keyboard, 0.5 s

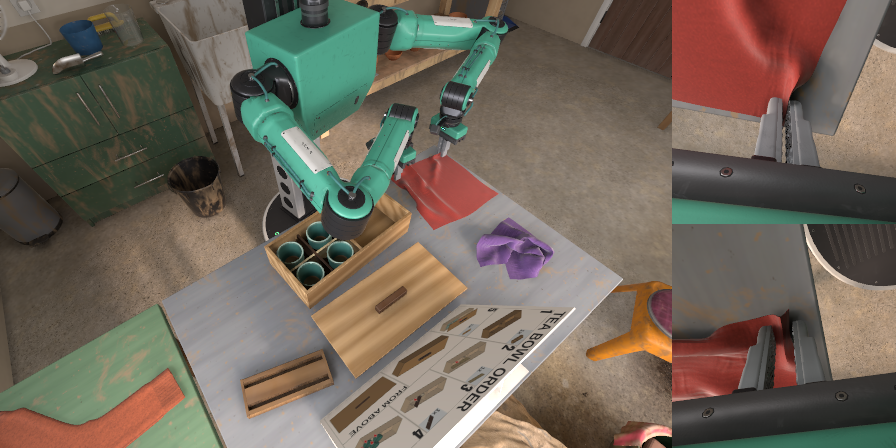R 168 787 793, 1 100 -2, -52 3 85, 16. L 337 787 893, 2 100 -2, -61 3 79, 4. Base. Camera 800, -2 80 60, 100 3 0

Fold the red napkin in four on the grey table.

R> q2 x10 L> z2
